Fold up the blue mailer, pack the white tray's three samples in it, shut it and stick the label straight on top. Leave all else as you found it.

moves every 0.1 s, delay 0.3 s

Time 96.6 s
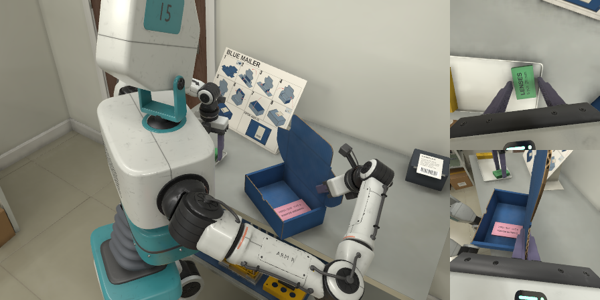C538 R573707476472574561590499544002e556674371 L486733547500600500593500464069e417653573

L500500500500500500490
L500500500500500500490
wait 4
L501484500
L503468498500501500500
L513459490500503500500
L526458482500507500500e534495507
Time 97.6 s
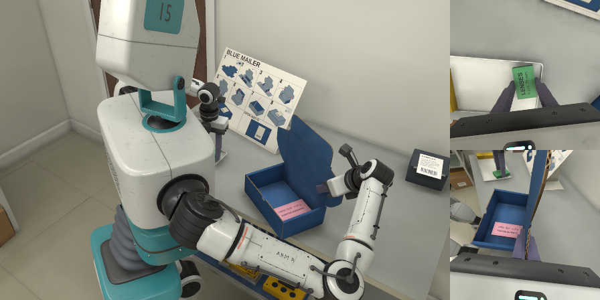C538 R573707476472574561590498544002e556674371 L486733547500600499593500464053e417653573

L537465475500513501500e553496507
L545475469500520501500e565499503
L551487464500527500500e571501496
L554496462500531499500e571502488
L554500461500531499500e567501482
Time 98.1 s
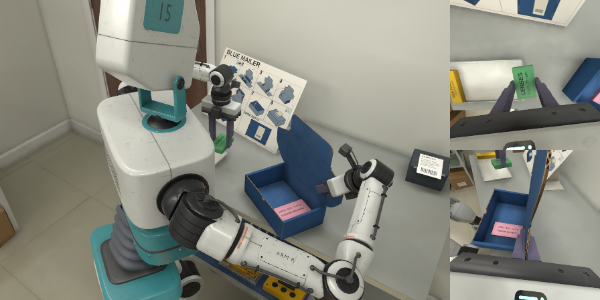C538 R573707476472574561590498544002e556674371 L499712538499600500587500450053e431650575

L551501459499528499500
L544501458499519499500
L537501456500510498500
L532502455500504498500
L530503455
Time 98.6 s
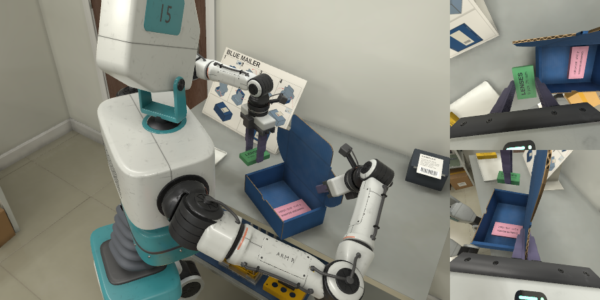C538 R573707476472574561590499544002e557675371 L528710516498600500549500413053e469651567

L529503455
L528503455e534497461
L526503458
L523502464
L516502476
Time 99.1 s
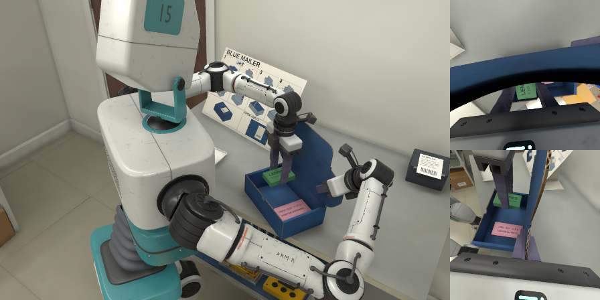C538 R573707476472574561590498544002e557675371 L545711491499600500543500410053e493651549

L509501487
L504500494
L501500498
hold
hold
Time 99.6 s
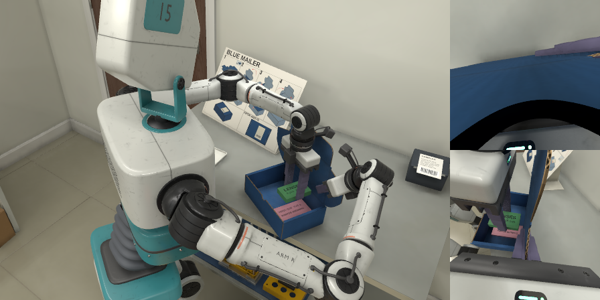C538 R573707476472574561590498544002e556674371 L554712477500600500543500410053e504651533

L499509501
L499519501
L499531501
L500538501
L500532501
L500519500e499506500
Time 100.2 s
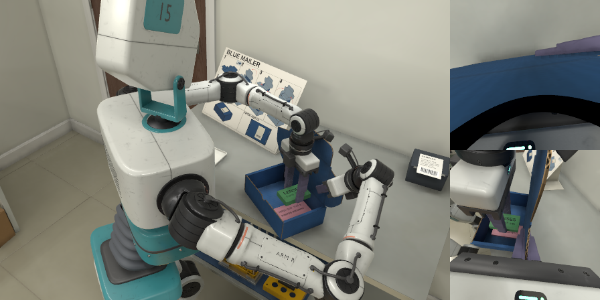C538 R573707476472574561590498544002e556674371 L553716477500600500543500410053e504653533

L500509500
L500504500500500500514
hold
hold
hold
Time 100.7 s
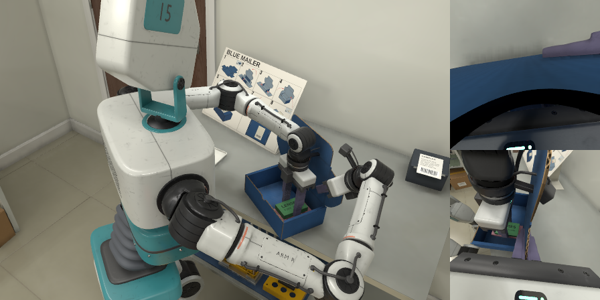C538 R573707476472574561590498544002e556674371 L553730477500600500543500410053e503659533

hold
L500500500
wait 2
L498473502
L494448505
L480452517
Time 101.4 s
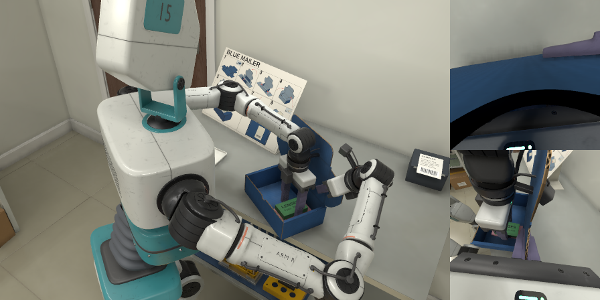C538 R573707476472574561590498544002e556674371 L553730477500600500543500410067e503660533

L465469529500499501491
L457482540500498501500e467491545
L453491545500496501500e457494549
L451497548500494501500
L451500549500493501500
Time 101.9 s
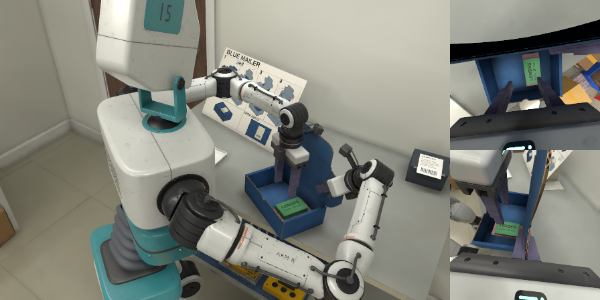C538 R573707476472574561590498544002e556674371 L545712484500600499544499410067e498652543

L452501549500492502500
L452501550500492502500
L452502550501493502500
L452502550501493502500
L452501550501492501500
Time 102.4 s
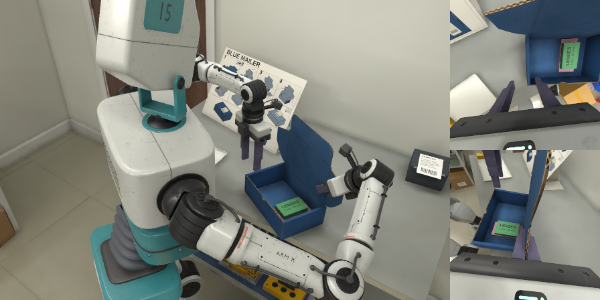C538 R573707476472574561590498544002e556674370 L519709510501600499554498416058e469651567

L452501550500492501500
L452501549500492501500
L451501548501492501500
L448502544501492501500
L446503538501491501500e434491471
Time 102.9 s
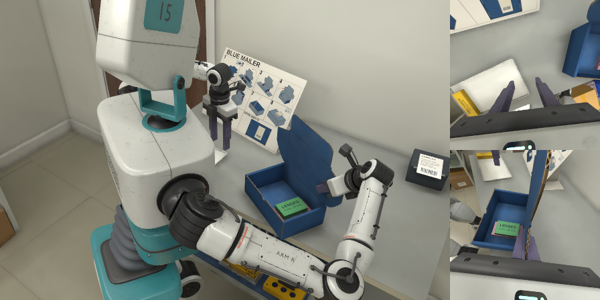C538 R573707476472574561590498544002e556674370 L494710538501600499565499424058e428650575

L443504530501490501500
L442506524500490501500
L448510519500492501500
L455513515501495501500e467495465
L463517512501497501500
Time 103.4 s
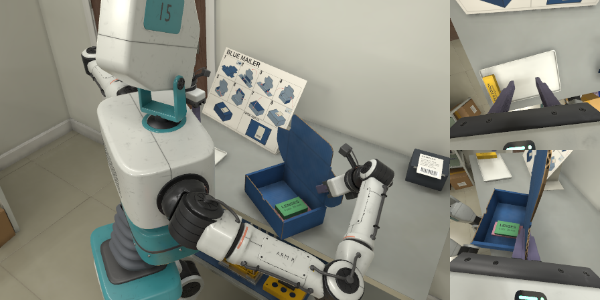C538 R573707476472574561590498544002e556674371 L465711560501600499577499437058e389644560

L470519510
L474518509
L478516508
L485511505
L492506503
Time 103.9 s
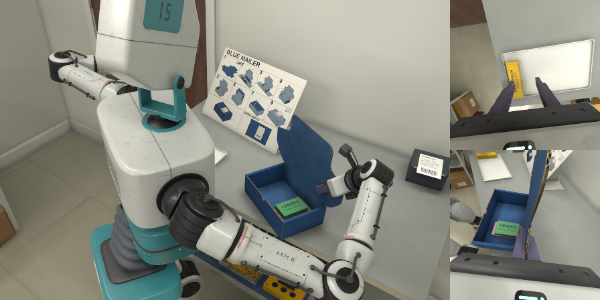C538 R573707476472574561590498544002e556674370 L441719568500600499583499444058e371641542

L496503501
L499501500
hold
hold
L500512498500500500496
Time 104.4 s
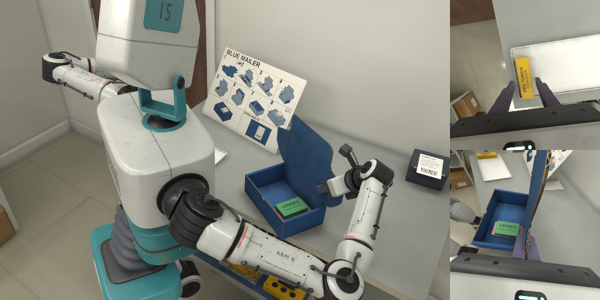C538 R573707476472574561590498544002e556674371 L434724571500600500583500444058e369640538

L500524496e502504504
L500521497
L500512499
L500505500
hold
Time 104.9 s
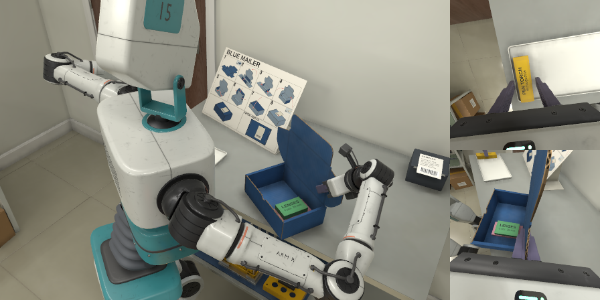C538 R573707476472574561590498544002e556674370 L434730570500600500583500444058e369640539

hold
L500500500500500500460
L500500500500500500460
L500501500500500500490
L500501500500500500490
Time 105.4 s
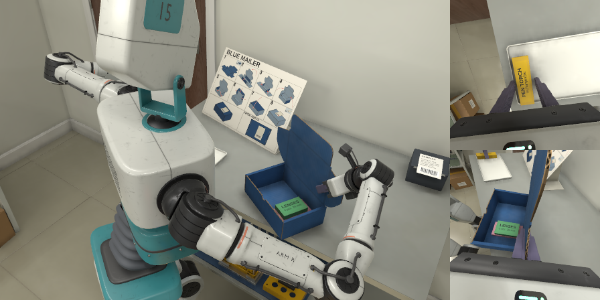C538 R573707476472574561590498544002e556674370 L434733570500600500583500444044e370641540

L500500500500500500490
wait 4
L501485500
L504468498
L515459491500502500500e500501500
L527458485499504500500e507505512
L539465479499506501500e519507529
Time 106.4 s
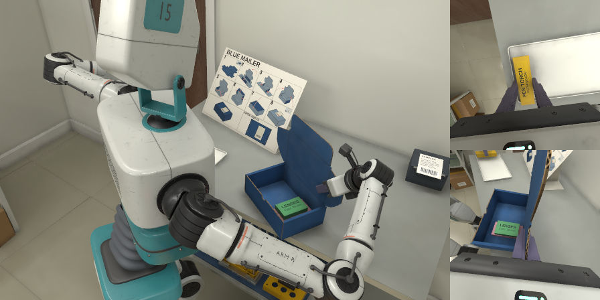C538 R573707476472574561590498544002e556674370 L434728570500600500583500444038e369640539

L549476474499507500500
L556487470500508500500
L559496468500510500500
L560500467499510499500
L559500467499509499500
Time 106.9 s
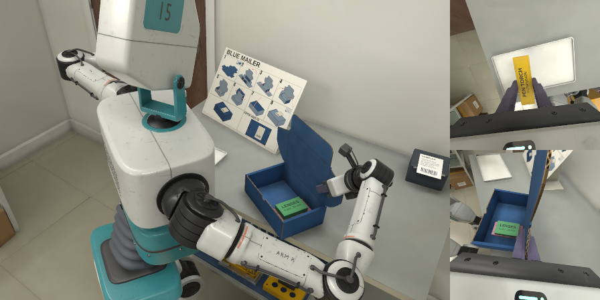C538 R573707476472574561590498544002e556674370 L454710559499600500577501436038e377642549

L559500467499510499500
L560500468499510499500
L560500468500510499500
L560499467500510499500e579507500
L559499467500509499500e574501492
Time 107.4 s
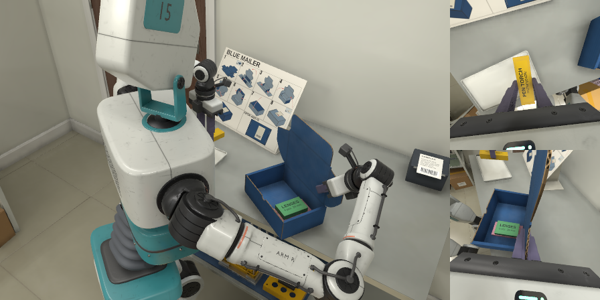C538 R573707476472574561590498544002e556674370 L487710541499600500563501423038e415648573

L559500467500509498500
L556500466500509498500
L551500465500507499500
L543502462500504499500
L536503460
